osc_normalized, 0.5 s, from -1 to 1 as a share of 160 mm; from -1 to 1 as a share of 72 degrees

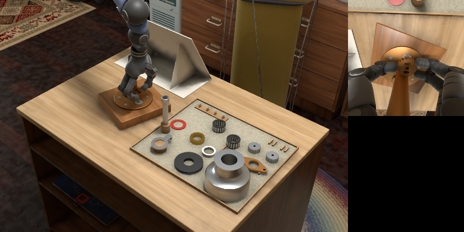R 658 -457 93, -3 -6 -100, 87 -49 0, 37, tips 0 -30 158, 15 30 159, -15 30 160. Base. Camera 2101 -10 1175, -77 -16 -62, -21 98 0

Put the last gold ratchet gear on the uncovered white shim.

[0.001, 0.003, -0.162, -0.027, 0.014, 0.000, 0.71, 0.000, 0.000, 0.000, 0.000, 0.000, 0.000, 0.000, 0.000, 0.000, 0.000, 0.000, 0.000]
